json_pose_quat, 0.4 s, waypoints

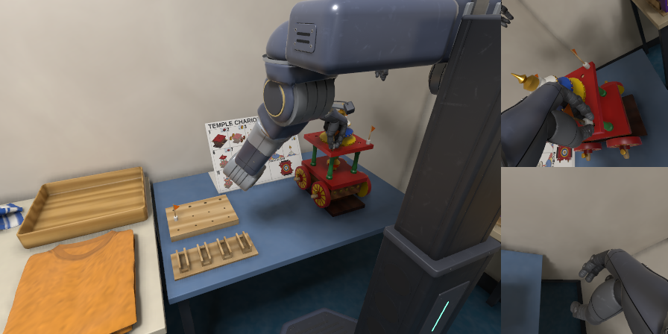R 513 -420 402, -1 0 -100, 87 -50 -1, 42, tips 15 18 124, 23 76 125, 6 75 125, -10 40 66, -21 39 60. L 334 -92 237, 3 -1 -100, -30 95 -2, 4, tips 15 -36 124, 23 -54 125, 5 -56 125, -10 -43 56, -22 -42 51. Base. Camera -343 458 625, 82 -30 -49, -35 -94 -2
{"right": {"position": [0.513, -0.420, 0.402], "rotation": [0.002, -0.866, -0.501, 0.003], "gripper": 0.042, "thumb": [0.015, 0.018, 0.124], "index": [0.023, 0.076, 0.125], "middle": [0.006, 0.075, 0.125], "ring": [-0.010, 0.040, 0.066], "little": [-0.021, 0.039, 0.060]}, "left": {"position": [0.334, -0.092, 0.237], "rotation": [0.015, -0.151, 0.988, -0.007], "gripper": 0.004, "thumb": [0.015, -0.036, 0.124], "index": [0.023, -0.054, 0.125], "middle": [0.005, -0.056, 0.125], "ring": [-0.010, -0.043, 0.056], "little": [-0.022, -0.042, 0.051]}, "base": [0.000, 0.000, 0.000]}

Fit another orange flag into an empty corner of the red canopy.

{"right": {"position": [0.513, -0.421, 0.402], "thumb": [0.015, 0.019, 0.124], "ring": [-0.010, 0.040, 0.065]}, "left": {"position": [0.334, -0.092, 0.233], "gripper": 0.000, "thumb": [0.015, -0.052, 0.119], "index": [0.021, -0.045, 0.122], "middle": [0.005, -0.047, 0.121], "ring": [-0.011, -0.042, 0.056]}}
